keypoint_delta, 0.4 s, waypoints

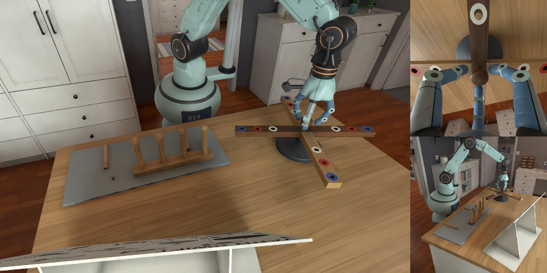R 315 401 575, 0 100 0, 52 0 85, 46, tips 0 -31 146, 27 15 146, -27 16 146. Base. Camera 515, 0 63 78, 100 0 0

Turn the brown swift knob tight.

R500500500554500500446500500t500502500i498499499m502499499
